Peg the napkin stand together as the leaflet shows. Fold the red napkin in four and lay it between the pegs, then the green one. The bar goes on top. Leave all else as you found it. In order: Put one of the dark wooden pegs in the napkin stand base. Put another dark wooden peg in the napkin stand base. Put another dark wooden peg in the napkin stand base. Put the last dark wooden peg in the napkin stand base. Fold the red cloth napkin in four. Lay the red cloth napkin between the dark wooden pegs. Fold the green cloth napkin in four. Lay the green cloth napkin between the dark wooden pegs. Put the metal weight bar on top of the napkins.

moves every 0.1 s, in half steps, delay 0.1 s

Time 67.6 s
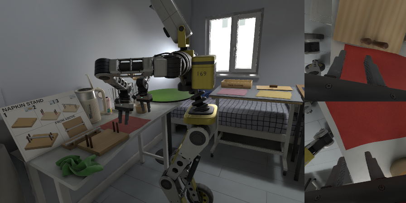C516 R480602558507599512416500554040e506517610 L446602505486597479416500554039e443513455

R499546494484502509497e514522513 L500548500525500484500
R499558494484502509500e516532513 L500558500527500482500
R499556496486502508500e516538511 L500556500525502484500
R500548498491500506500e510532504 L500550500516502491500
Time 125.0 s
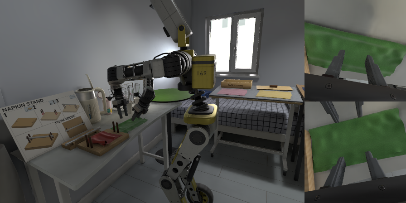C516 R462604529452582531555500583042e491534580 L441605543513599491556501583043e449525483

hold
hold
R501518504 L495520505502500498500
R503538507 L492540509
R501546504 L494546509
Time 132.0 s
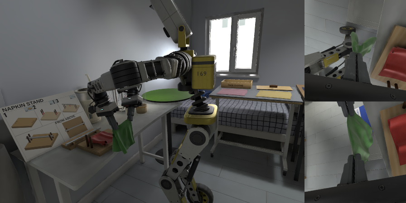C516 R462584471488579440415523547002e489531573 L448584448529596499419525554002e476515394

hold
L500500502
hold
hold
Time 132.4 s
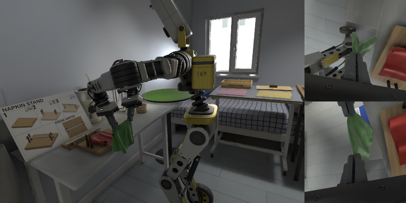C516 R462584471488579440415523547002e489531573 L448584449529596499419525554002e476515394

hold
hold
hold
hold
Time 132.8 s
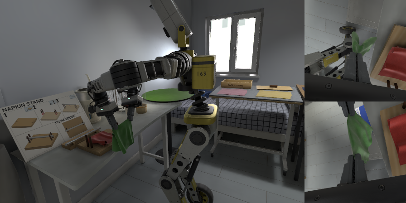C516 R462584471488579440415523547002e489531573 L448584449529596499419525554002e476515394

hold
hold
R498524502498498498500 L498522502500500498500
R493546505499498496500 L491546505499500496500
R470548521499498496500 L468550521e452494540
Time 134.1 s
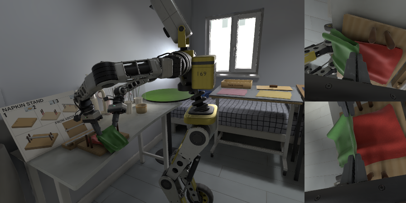C516 R432599491483581443414516549002e491540572 L418600469523597504418517555002e451517422

R434516541 L434518541
R445514537 L443514537502500502500
R454512529502500500514 L454512529502500502514
R473508518 L473506516
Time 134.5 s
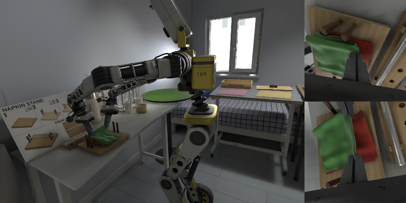C516 R419603500481581444415514550002e490541564 L404603477520598506418514555002e446522436

R488502508 L487502506
R495500503 L496500501
R498500500
hold
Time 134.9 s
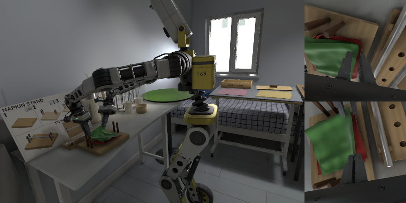C516 R416603501481581445414514550012e490541562 L402604479520598506417513555016e446523438

hold
hold
hold
hold
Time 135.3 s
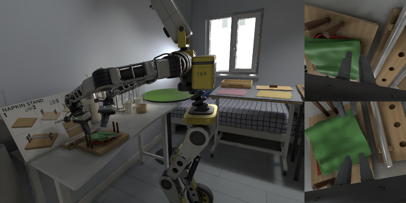C516 R416603501480581445415513550016e490541562 L402604479520598506417513555016e446523438

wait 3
R485490514505504507500 L483492507501498508500e497490506
R477476528512506512500 L469480513501492516500e500478498
R498450536517508505500 L483452505503476517500e508466465
R530426536523510494503 L506430489508458510503
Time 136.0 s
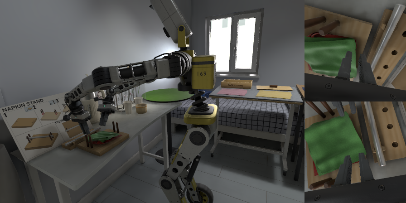C516 R413600505475583451416506553016e489537568 L398601481512599508414506551016e446519435

R555416536527510486500 L525434476514442500500
R570424539527510482509 L536456470520434489503
R588444542527506482500 L540478467524432482500
R602466544527502482510 L542490467527434476503
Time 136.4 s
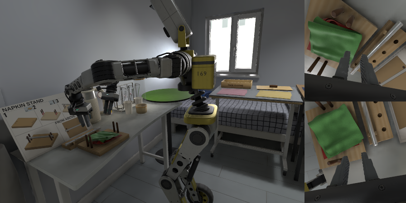C516 R426583513480593469420503560026e489520581 L403588475507597523401505509022e454515417

R610480544525502482500 L544496467526436470500
R612486542523500484509e517454542 L543500465524438466503e545500443
R614488542523500484500e518454536 L543500465525440464500e546500449
R608488541523500484505 L542498467523442461503e547506453
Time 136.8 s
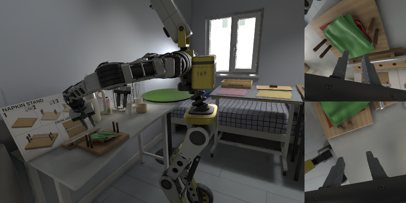C516 R450578523490599487421500561045e493509591 L413588468512588546411530465028e464516403

R587490534519500485500 L544500467522444457500
R563492523514500488500 L542504467522448453504
R534498512 L538518470523452451500
L530532477523456451500
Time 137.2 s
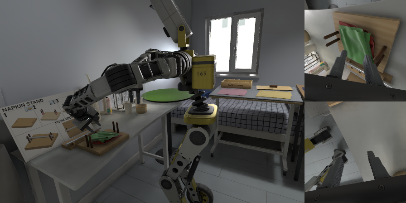C516 R467576529499600500421499562050e495505594 L422588460516574565447562442035e473518396

R502500500 L519550487519466461500
L509562497515476470503
L503560505512486478500
L501548504509490483500e480540521
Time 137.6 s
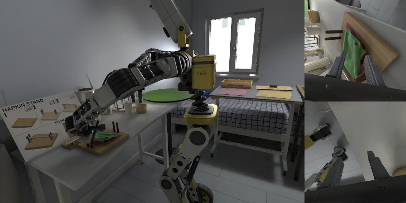C516 R468576529500600500421500562050e495505594 L426600458518560578481580443038e470524399

L499526504504494490500
L500508500
hold
hold
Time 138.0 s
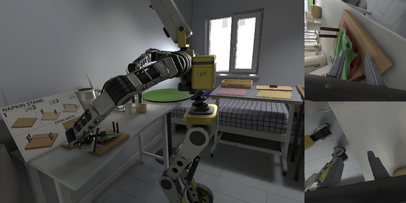C516 R467576529500600500421500562050e495505594 L426604459518556581488583445038e469527400

L504504511
L506508521
L508506526502502500500
L506504523
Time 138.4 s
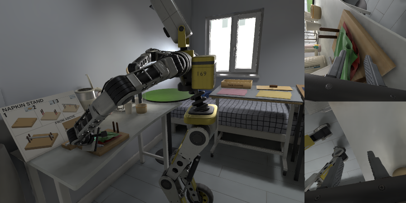C516 R467576529500600500421500562050e495505594 L427605461519556581488583445038e469528401

L504502521e504510499
L503500519500500500483
L502496511
L500494502500500500480
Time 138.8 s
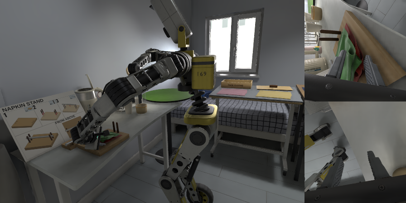C516 R468576529500600500421500562050e495505594 L428606466519556581487583446021e469529401

L499494496
L499494496e511504494
Le509504495
hold
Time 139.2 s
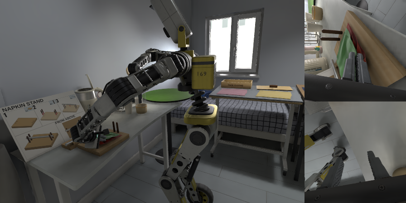C516 R467576529500600500421500562050e495505594 L427604465519556581487583446004e470530400

hold
L500500500500500500495
hold
hold
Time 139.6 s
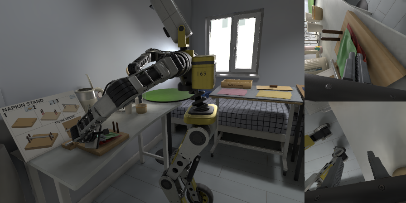C516 R467576529500600500421500562050e495505594 L427604465519556581487583446003e470530400

hold
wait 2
L500484502
L499470504
L499460504
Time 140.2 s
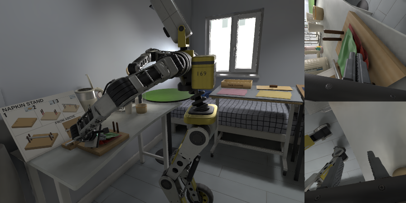C516 R467576529500600500421500562050e495505594 L427601466519556581487583445003e471528399

L497456504
L497458504
L497466506
L500480502
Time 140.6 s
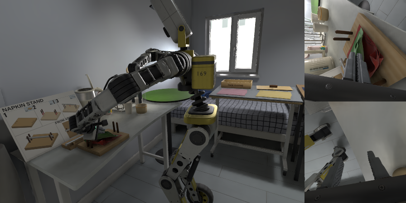C516 R467576529500600500421500562050e495505594 L427593467519556581487583445003e473525397

hold
hold
L500500502500498500500
hold
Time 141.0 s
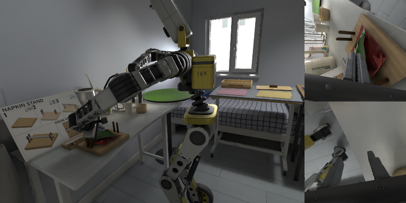C516 R467576529500600500421500562050e495505594 L427591467519556581488583446003e473525396

hold
L499518504
L498534510
L499542516
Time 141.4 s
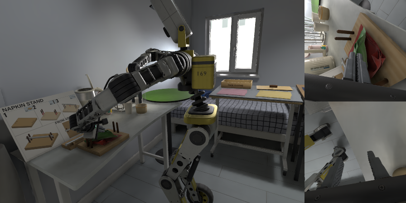C516 R467576529500600500421500562050e495505594 L427595468518556581488583446003e472526398

L499546516
L500546512e491530515
L499540506e496530511
L503528494e501520504
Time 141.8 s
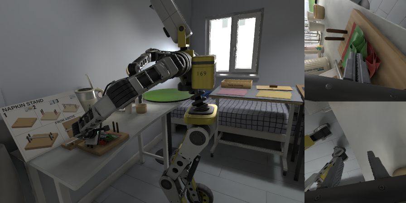C516 R467576529500600500421500562050e495505594 L427605470518556581488583446003e470532401

L505516483e507510497
L508508475e510502492
L509504473e512500490
L505502474500502500500
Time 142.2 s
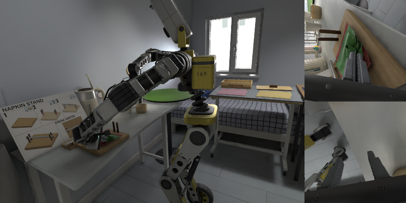C516 R467576529500600500421500562050e495505594 L428607466518556581488583445003e472533399

L498502475
L492502478
L487502481
L490502490
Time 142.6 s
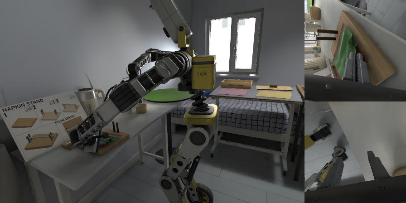C516 R467576529500600500421500562050e495505594 L427607461519556581487583446003e472534400

hold
hold
hold
L498492502500508500500
L497484504498520500500
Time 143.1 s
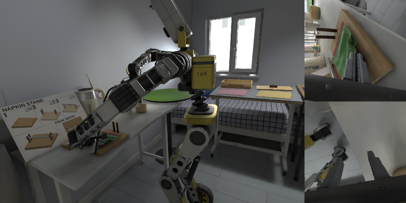C516 R467576529500600500421500562050e495505594 L426607461519556581487583446003e471534400

L499488506498532500500
L501498506500536500500
L501508504500526500500
L502514500500514500500
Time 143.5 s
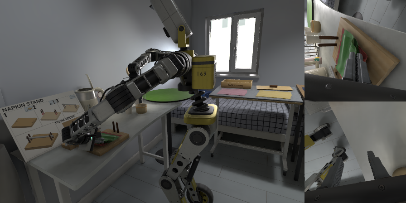C516 R467576529500600500421500562050e495505594 L426606462537556574475583450003e465538407

L502510500
L500506500
hold
L500500500
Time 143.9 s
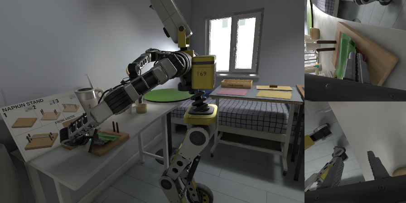C516 R467576529500600500421500562050e495505594 L426608462540556573473583451003e464539409

L500500498
L497500491500492500500
L495500485500482500500
L493500483502478500500
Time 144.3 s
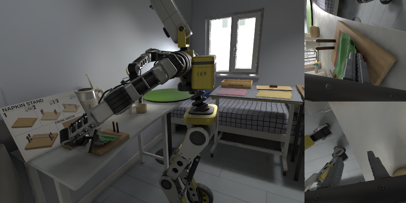C516 R467576529500600500421500562050e495505594 L426608460535556575477583449003e466538407

L493500483502478500512
L496500489500486500500
L497498495
hold
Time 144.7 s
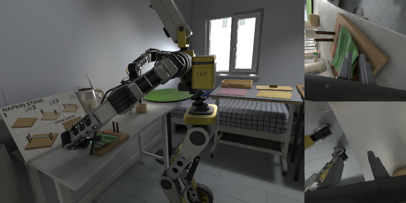C516 R467576529500600500421500562050e495505594 L424607458527556578482583447015e469537403

hold
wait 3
L497492485
L493482472499502504500
L496460477492506513500
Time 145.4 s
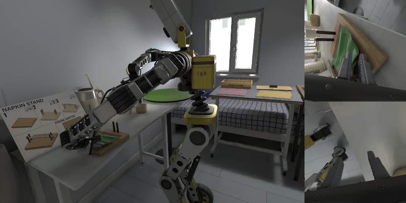C516 R467576529500600500421500562050e495505594 L424605455527556578480583447015e469536403

L501438492482514523503
L501422506473524536500
L495422519470534545506
L478440535471546548500
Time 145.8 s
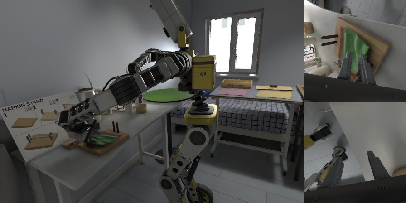C516 R468576529500600500421500562050e495505594 L423590455522575562452564440015e474525396

L466464545474554546510
L456482551475560540500
L452490552475562536504e437506560
L449496556478566535500e435498568
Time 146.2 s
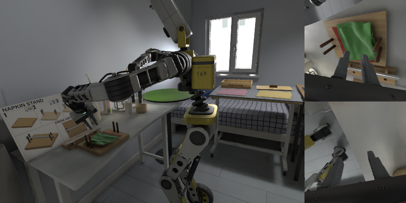C516 R467576529500600500421500562050e495505594 L414585466517591537413532461029e464525405

L448502556478568533503e438504576
L446512555479568529500e440506585
L443520557479568525500
L441528559480570523500
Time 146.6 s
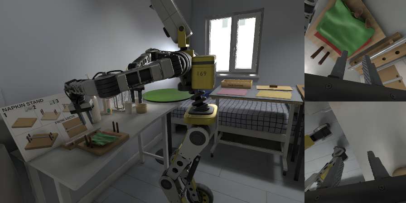C516 R467576529500600500421500562050e495505594 L403587479510598515401508509032e451526423

L441534559482570521500
L449532548485558516500
L462524534488542512503
L479514517495524507500
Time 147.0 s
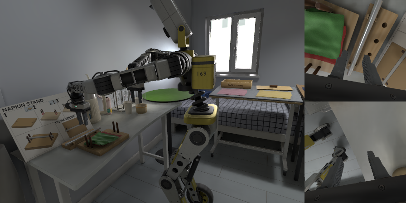C516 R467576529500600500421500562050e495505594 L392593489501600501413501550035e445528442

hold
L500502500500500500500
hold
hold
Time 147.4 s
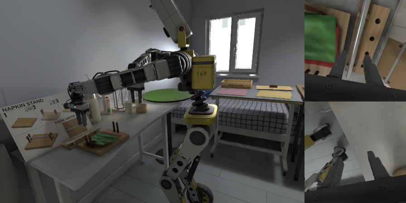C516 R467576529500600500421500562050e495505594 L391593490500600500415500553035e445528444

hold
L500522500
L500544500
L500560502
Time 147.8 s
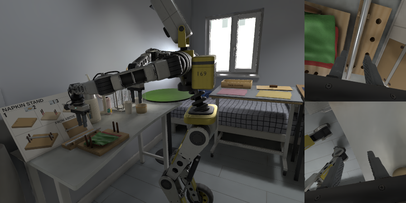C516 R467576529500600500421500562050e495505594 L391598490500600500415500553035e446531445

L498562502
L498556502
L500544500
L500524500
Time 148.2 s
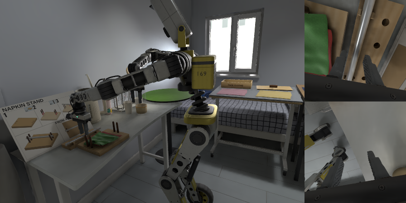C516 R467576529500600500421500562050e495505594 L391610490500600500415500553035e447536449

L500508500
L500500500
L500500500500498502465
hold
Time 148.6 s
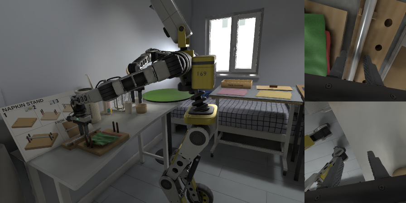C516 R467576529500600500421500562050e495505594 L391611490500600500415500552021e447537449

L500500500500500500500
hold
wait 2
L502482498e495484491
L505460497
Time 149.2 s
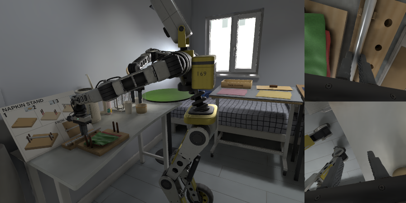C516 R467576529500600500421500562050e495505594 L391611490500600500415500552015e446536448

L505432497
L513416494
L539420489
L564440483500502498500
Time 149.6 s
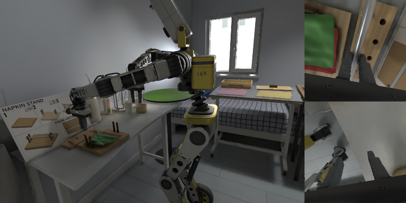C516 R467576529500600500421500562050e495505594 L393596489499600500415499552015e446528438

L583466480
L591486478500502500500e525488429
L589500477e525490439
L579506479500502498500
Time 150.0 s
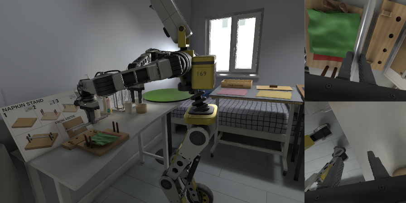C516 R467576529500600500421500562050e495505594 L411589484499600500416499554015e452525423

L555520485
L530530489
L513520494
L504506499
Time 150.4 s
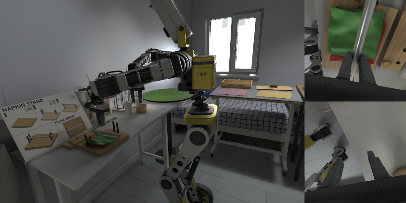C516 R467576529500600500421500562050e495505594 L421594481500600500416500554015e454527418

R500500500 L500500500
hold
L500502500
L500514500
L498530500
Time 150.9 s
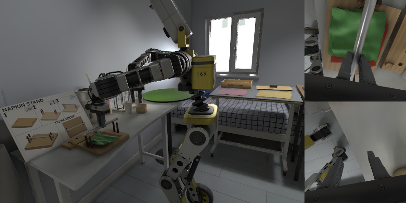C516 R467576529500600500421500562050e495505594 L422595481500600500416499554015e454527418

L498538502
L500540502
L500538500
L500540498
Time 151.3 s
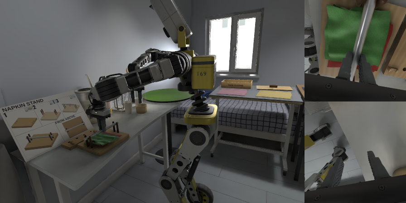C516 R467576529500600500421500562050e495505594 L421603481500600500416500554015e454531420

L500538500
L502534500
L500518500
L500506500
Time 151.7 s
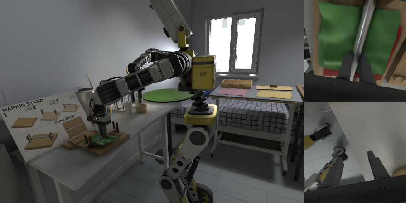C516 R467576529500600500421500562050e495505594 L422611481500600500416500554015e454534421

hold
hold
L500500500500500500510
L500500500500500500509
hold
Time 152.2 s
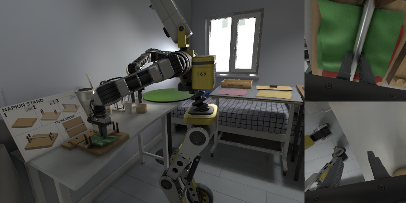C516 R467576529500600500421500562050e495505594 L421611481500600500416500554025e454534421

hold
L500492500
L500472500
L500446498
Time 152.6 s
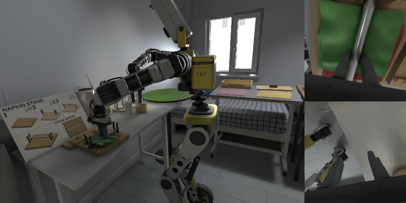C516 R467576529500600500421500562050e495505594 L421610481500600500416500554024e454533420

L500420498e498464489
L496406487500498500504
L492412462500492500500
L489428435500486498508
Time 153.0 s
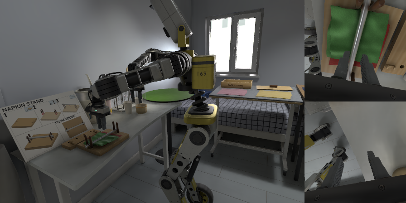C516 R467576529500600500421500562050e495505594 L421592479499600500415499553028e456525415

L485450414498482498500
L482466403498478500506
L481472399500478500500
L482472397500478500506
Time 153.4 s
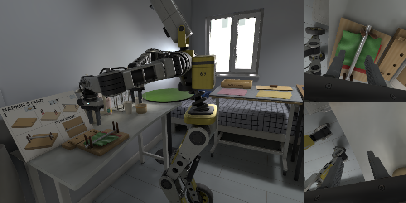C516 R467576529500600500421500562050e495505594 L417581460500600500408500540041e465521403

L479474399500478500500
L481476409498480500503
L488482429498484500500
L492488454500490500500
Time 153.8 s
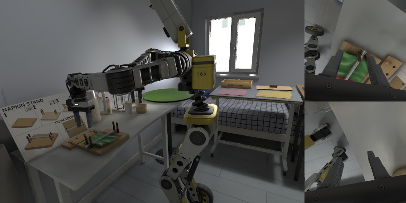C516 R467576529500600500421500562050e495505594 L413576439500600500403500525050e472518397

L496494479
hold
L500500500
hold
